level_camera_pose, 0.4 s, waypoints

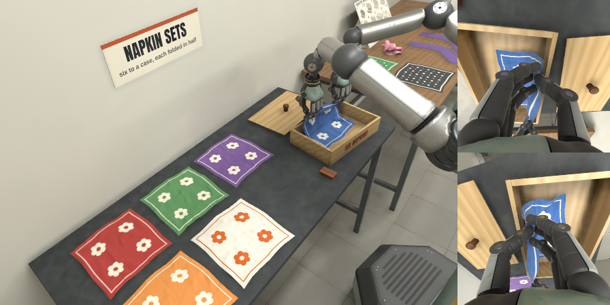R 428 805 1288, 0 100 0, 63 0 -78, 0, tips 0 -9 145, 23 -3 146, 0 8 148, -23 -4 145. L 277 797 1169, 1 100 1, -64 0 77, 0, tips 0 10 145, 23 3 144, 0 -8 148, -23 2 146. Base. Camera 934, -6 64 77, 100 9 0
R607701572500600500563500422000t500500500i500500500m500500500r500500500 L569699542501600501436500577000t500500500i500500500m500500500r500500500 B500500500

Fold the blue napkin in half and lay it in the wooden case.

R607702573500600500563500422000t500511495i500498499m500491497r500498499 L569700543500600501436500577000t500489494m500510496r500504498
